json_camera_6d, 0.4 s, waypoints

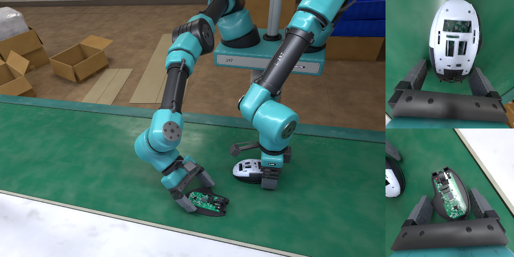R 18 182 730, 66 74 12, -57 59 -57, 81. L 221 122 769, 10 73 67, 21 -68 70, 90. Camera 648, -10 -74 -67
{"right": {"position": [0.018, 0.182, 0.730], "rotation": [0.498, -0.304, -0.812, -0.567, 0.595, -0.570], "gripper": 0.081}, "left": {"position": [0.221, 0.122, 0.769], "rotation": [-0.972, -0.074, 0.222, 0.212, -0.677, 0.704], "gripper": 0.090}}

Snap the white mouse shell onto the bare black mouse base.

{"right": {"position": [0.018, 0.182, 0.730], "rotation": [0.497, -0.304, -0.812, -0.568, 0.594, -0.570], "gripper": 0.075}, "left": {"position": [0.221, 0.122, 0.769], "rotation": [-0.972, -0.074, 0.222, 0.212, -0.678, 0.704], "gripper": 0.078}}
